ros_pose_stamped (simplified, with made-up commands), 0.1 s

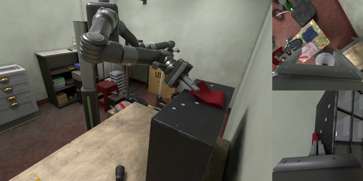R 402 -693 321, 36 -87 -33, -41 18 -90, 5. L 641 234 146, 0 0 -100, 0 -100 0, 110. Camera 132 -1117 534, 12 89 -44, 99 -12 3
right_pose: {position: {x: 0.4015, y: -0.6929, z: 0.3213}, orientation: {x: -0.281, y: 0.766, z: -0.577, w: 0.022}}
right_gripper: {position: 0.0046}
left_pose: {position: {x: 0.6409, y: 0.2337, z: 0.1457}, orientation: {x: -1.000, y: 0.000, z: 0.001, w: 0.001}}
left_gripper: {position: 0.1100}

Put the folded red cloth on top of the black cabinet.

right_pose: {position: {x: 0.3965, y: -0.6973, z: 0.3214}, orientation: {x: -0.293, y: 0.753, z: -0.589, w: 0.000}}
right_gripper: {position: 0.0000}
left_pose: {position: {x: 0.6412, y: 0.2337, z: 0.1455}, orientation: {x: -1.000, y: 0.000, z: 0.001, w: 0.001}}
